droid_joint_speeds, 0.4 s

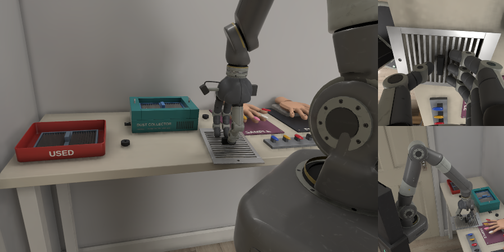R joints 20 15 -14 128 -6 45 -9, 400 -220 41, -1 0 -100, 76 -65 -1, 27, tips 0 -26 176, 30 24 178, 0 24 178, -30 24 178. Torso joints 634. Base. Camera 31 415 347, 60 -71 -37, -75 -66 6

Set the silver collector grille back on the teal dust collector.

[0.00, 0.02, 0.00, 0.00, 0.02, -0.03, 0.00, 0.83, 0.000, 0.000, 0.000, 0.000, 0.000, 0.000, 0.000, 0.000, 0.000, 0.000, 0.000, 0.000, 0.000, 0.000, 0.000, 0.000]
